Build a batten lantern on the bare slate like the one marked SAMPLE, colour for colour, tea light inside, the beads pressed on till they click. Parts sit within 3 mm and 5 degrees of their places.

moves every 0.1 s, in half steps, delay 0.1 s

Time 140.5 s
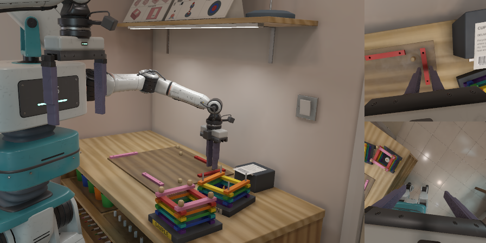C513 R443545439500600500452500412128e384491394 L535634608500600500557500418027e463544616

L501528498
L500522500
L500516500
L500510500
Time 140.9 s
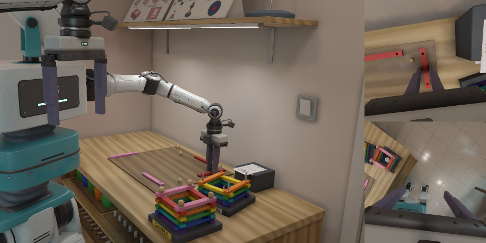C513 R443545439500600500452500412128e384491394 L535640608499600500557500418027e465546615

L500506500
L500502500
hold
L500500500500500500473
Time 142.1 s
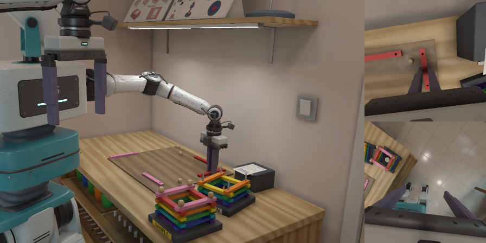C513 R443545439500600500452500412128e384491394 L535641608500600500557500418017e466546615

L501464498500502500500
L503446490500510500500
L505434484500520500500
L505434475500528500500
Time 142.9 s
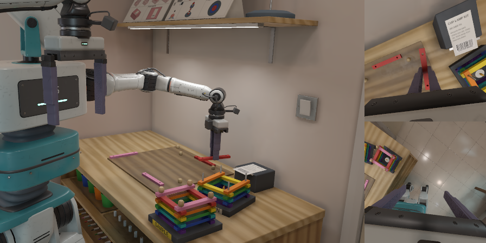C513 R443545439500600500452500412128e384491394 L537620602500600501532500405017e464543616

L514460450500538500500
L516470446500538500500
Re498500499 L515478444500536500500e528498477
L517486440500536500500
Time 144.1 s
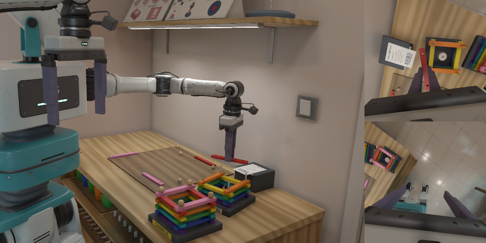C513 R443545439500600500452500412128e384491394 L547611564500600500449500414017e481545599

L509508461500522500500
L504506477498514499500
L503504490
L502500497500502500500
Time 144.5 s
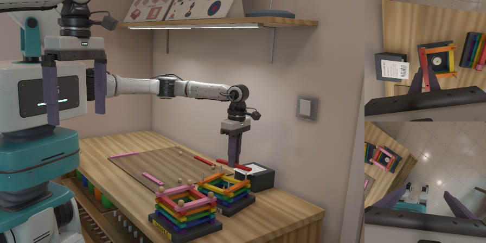C513 R443545439500600500452500412128e384491394 L549613556500600500434500425017e485547594

hold
L500500500
hold
hold
hold
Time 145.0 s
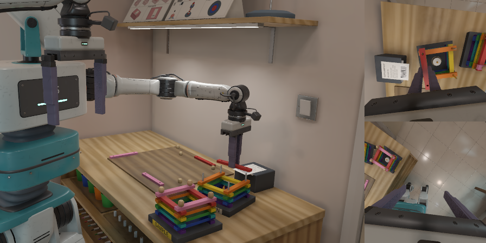C513 R443545439500600500452500412128e384491394 L550613555500600500434500425017e485547593

L499506502
L498514503
L499520502
L500524500
L500530500
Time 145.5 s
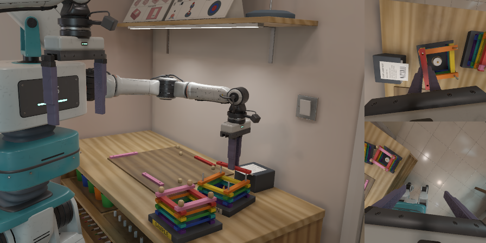C513 R443545439500600500452500412128e384491394 L549616556500600500434500425017e485548593

L500534500
L500528500
L500516500
L500508500
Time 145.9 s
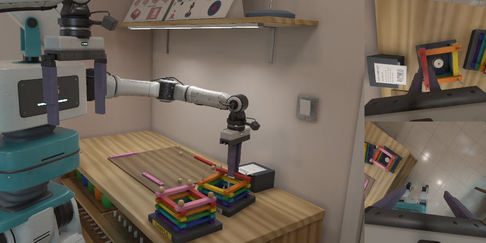C513 R443545439500600500452500412128e384491394 L549622556500600500434500425017e485549593

L500502500
hold
hold
L500500500500500500510
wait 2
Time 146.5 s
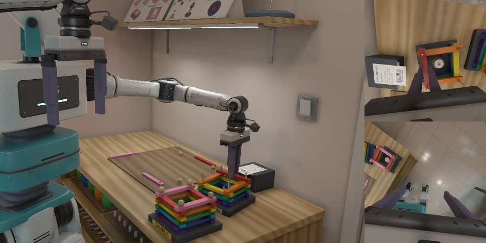C513 R443545439500600500452500412128e384491394 L549623556500600500434500425017e485550593

hold
hold
hold
L500490500
L500474500
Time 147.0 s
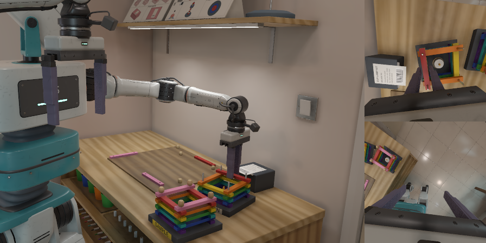C513 R443545439500600500452500412128e384491394 L549623556500600500434500425027e485550593

L497456512500502500500
L492442537500504500500
L486450566500506500500
L479474590500506500500
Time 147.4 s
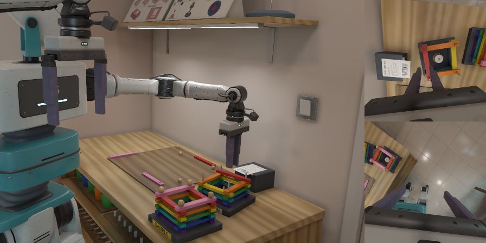C513 R443545439500600500452500412128e384491394 L548612561500600500432501427027e483547596

L477498605499508502500
L476514607499508502500
L476524607500508500500
L477530605502508501500
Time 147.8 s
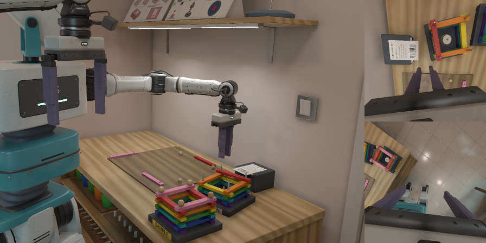C513 R443545439500600500452500412128e384491394 L543613586500600500427500431027e471544610

L477532605502508501500
L477534605500508500500
L477534605500508500500
L476534602500508500500
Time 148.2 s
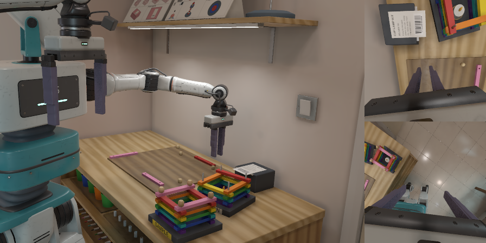C513 R443545439500600500452500412128e384491394 L538620606500600500424500435027e465543615

L476536602500508500500
L478538603501508498500
L479536602501508498500
L479534597502506501500
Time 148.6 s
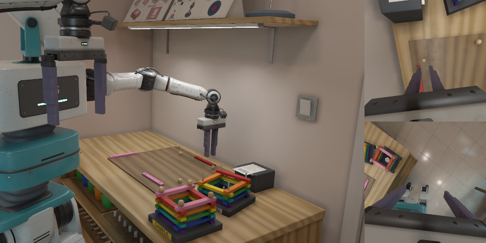C513 R443545439500600500452500412128e384491394 L533628629500600500420500440027e461542618

L482530580502506501500
L488522556
L492512533501504498500
L497506517
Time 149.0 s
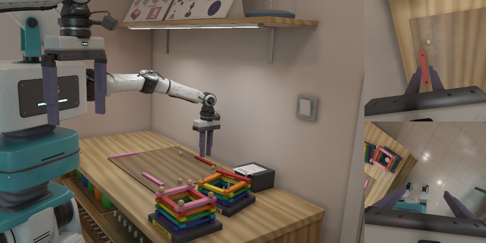C513 R443545439500600500452500412128e384491394 L530633644500600500418500443027e463545617

hold
hold
L500500500
hold
hold
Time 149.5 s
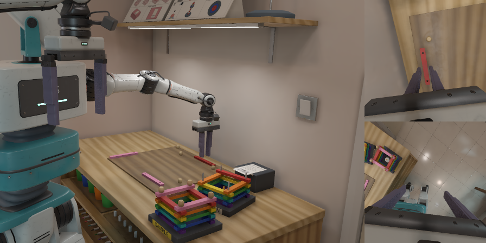C513 R443545439500600500452500412128e384491394 L529634646501600500417501444027e463545616

L500514500499498502500
L500528500
L500530500
L500524500
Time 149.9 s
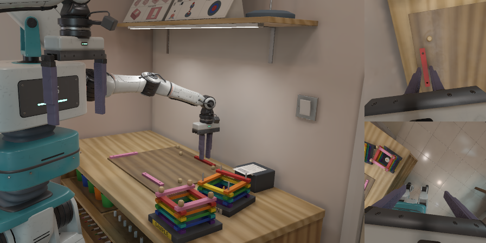C513 R443545439500600500452500412128e384491394 L529638646500600500418500443027e465547615

L500516500
L500510500
L500506500
hold
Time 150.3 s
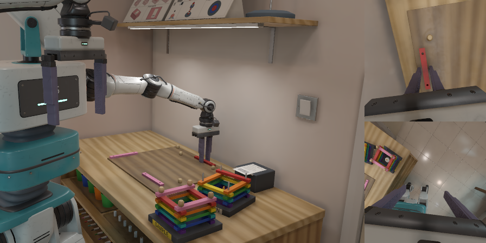C513 R443545439500600500452500412128e384491394 L529641646500600500418500443027e466549614

L500500500
L500498500502500501473
hold
L500500500500500500500
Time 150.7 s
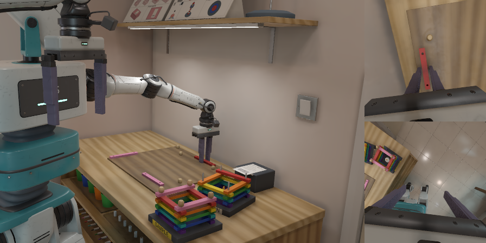C513 R443545439500600500452500412128e384491394 L529641646499600501418500443027e466549614

hold
hold
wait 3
L501484498
L501464494
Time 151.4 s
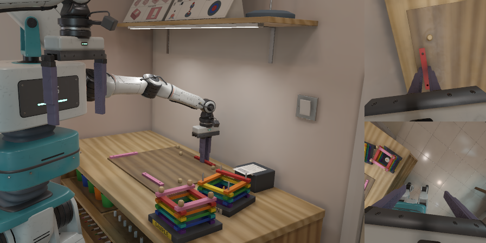C513 R443545439500600500452500412128e384491394 L529641646499600500418500443017e466548614

L500440477
L501424456500496500500
L499418439500494500500
L500424426499494502500
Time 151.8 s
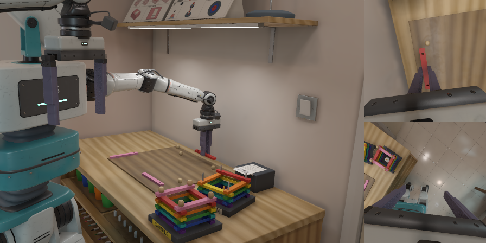C513 R443545439500600500452500412128e384491394 L530629641500600501419500442017e460543618

L500434414497494501500
L501446405497494501500
L501458401499494502500
L501470396499494502500
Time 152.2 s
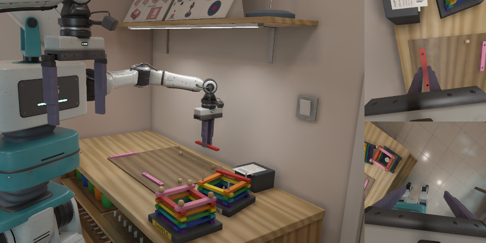C513 R442545439500600500452500412128e384491394 L530613620500600501422500438017e455539621

L502478392499494502500
L502484392499492502500
L502490392498492499500
L502494392498494499500
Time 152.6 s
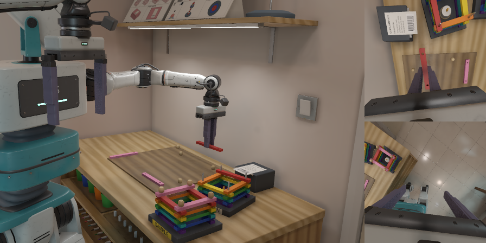C513 R443545439500600500452500412128e384491394 L530608597499600501425500434017e460540619

L500498391499494502500
L503500390499494502500
L503502390498494499500
L502504392498494499500e548514459
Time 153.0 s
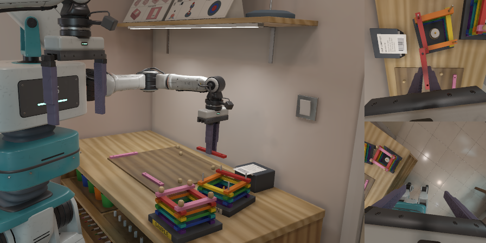C513 R443545439500600500452500412128e384491394 L530608576499600501428500431017e467544614

L502506392500494500500
L502508392500494500500
L500512398498494499500
L502514408498494499500
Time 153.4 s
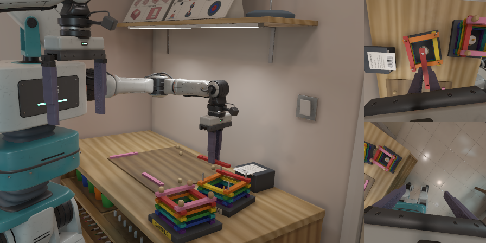C513 R443545439500600500452500412128e384491394 L531609552499600501431500428017e477548603

L502514431
L501512456500498500500
L500508477
L499504490
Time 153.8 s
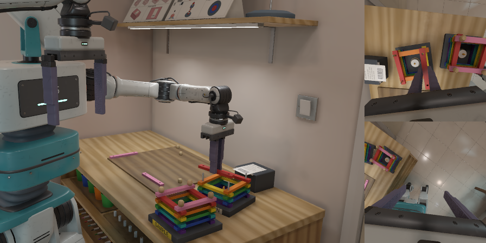C513 R443545439500600500452500412128e384491394 L531612536500600500434500425017e484551593

hold
hold
hold
L502508501
L502516501500498500500
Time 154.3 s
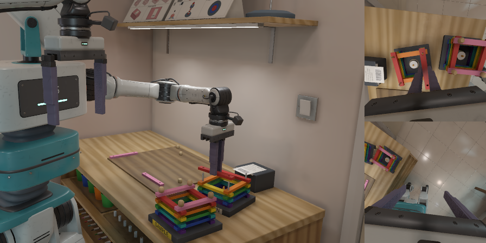C513 R443545439500600500452500412128e384491394 L531612535500600500434500425017e484551593

L500520500
L501522498
L501528498
L500534500
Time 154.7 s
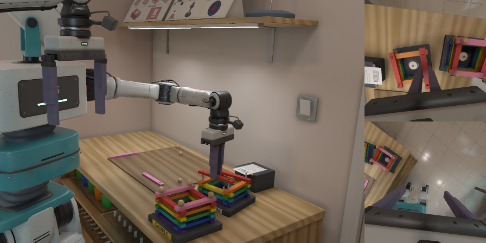C513 R443545439500600500452500412128e384491394 L531616535500600500434500425017e484552593

L500528500
L500518500
L500508500
hold
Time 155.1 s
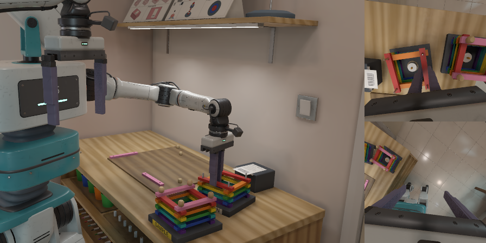C513 R443545439500600500452500412128e384491394 L531622535500600500434500425017e484554593

hold
L500500500500500500510
hold
hold
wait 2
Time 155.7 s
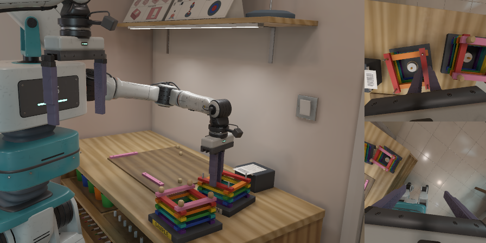C513 R443545439500600500452500412128e384491394 L531622535499600500434500425027e484554593

hold
L500492500
L499476502
L489458510500502500500
L471444525500504500500
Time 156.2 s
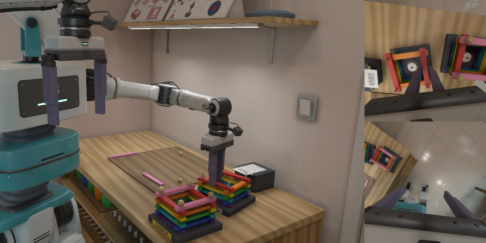C513 R443545439500600500452500412128e384491394 L531619535500600500434500425027e484553594

L449448542500506500500
L430470558500506500500
L420496568499506502500
L419514570499508502500
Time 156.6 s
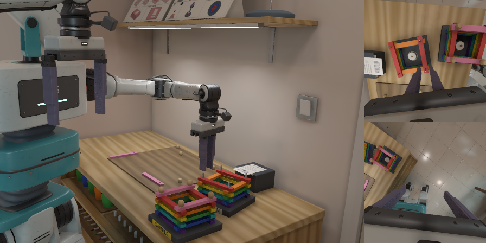C513 R443545439500600500452500412128e384491394 L519610545501600500431501428027e473547608

L419528570501508503500
L420534568501508503500
L421538567499508502500
L422542568499508502500e414458542
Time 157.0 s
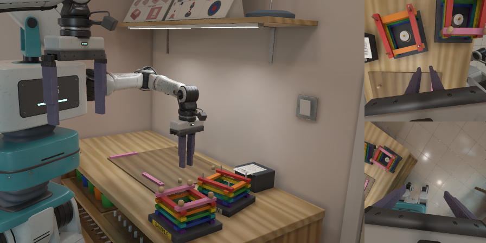C513 R443545439500600500452500412128e384491394 L501616561500600500427500432027e455538622

L423544566500508500500
L424546564500508500500
L425546563501508503500
L432544559501508503500
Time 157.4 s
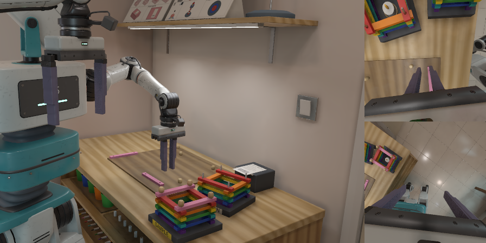C513 R443545439500600500452500412128e384491394 L487625573500600500423500436027e441530627

L442536550500506500500e449472504
L460526536500504500500
L476516521
L489508510
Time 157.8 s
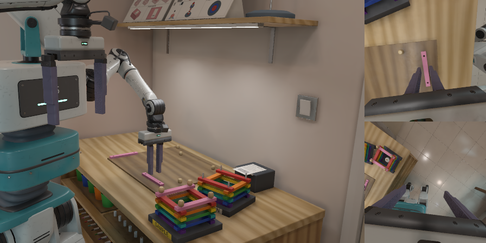C513 R442545439500600500452500412128e384491394 L474633584500600500420500440027e429523628

L495502504
hold
L500500500
hold
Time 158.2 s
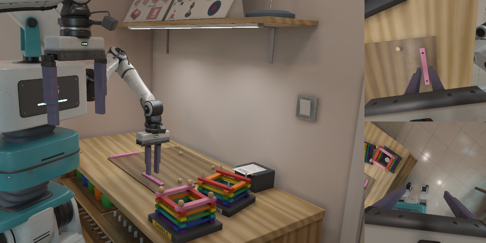C513 R443545439500600500452500412128e384491394 L473634585500600500420500440027e429523628

hold
L500514500500502500500
L502528501
L502530501
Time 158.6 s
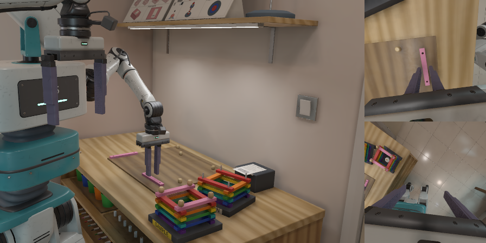C513 R442545439500600500452500412128e384491394 L473637585499600500419500441027e431524628

L500524500
L500516500
L500510500
hold
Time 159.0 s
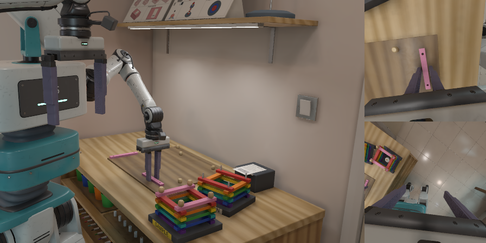C513 R443545439500600500452500412128e384491394 L473641585500600500420500441027e433525627

L500502500
hold
L500500500500500500473
hold
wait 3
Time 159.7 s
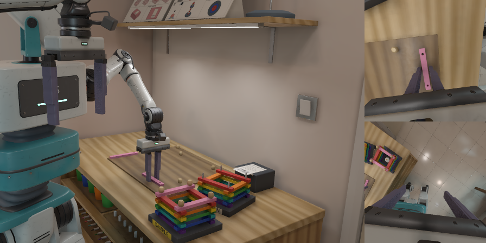C513 R443545439500600500452500412128e384491394 L473641585500600500419500441027e434525627

hold
hold
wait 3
L500484500
L501464498500498500500
